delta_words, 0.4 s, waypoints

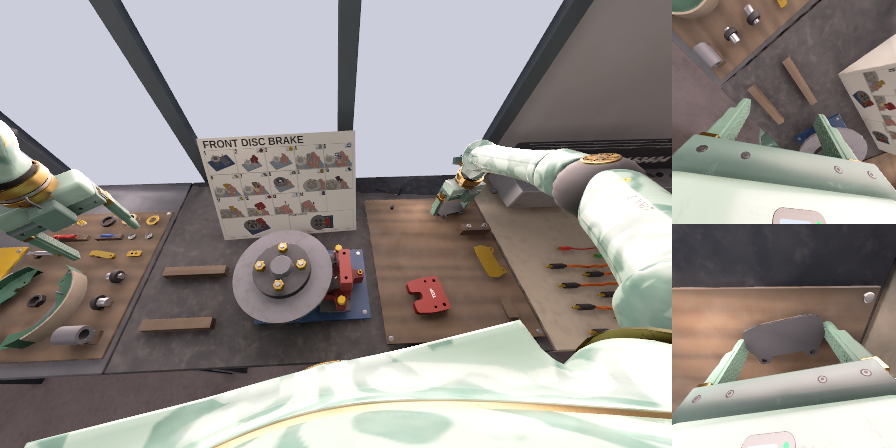R 385 586 490, -1 100 -1, 97 1 26, 103. L -439 356 227, 0 100 0, 72 0 69, 89. Base. Head -12 54. Camera 601, 0 81 59, 100 0 0

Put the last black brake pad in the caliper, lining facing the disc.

R left 62 up 38 near 40 ccw 12 close 10 L right 0
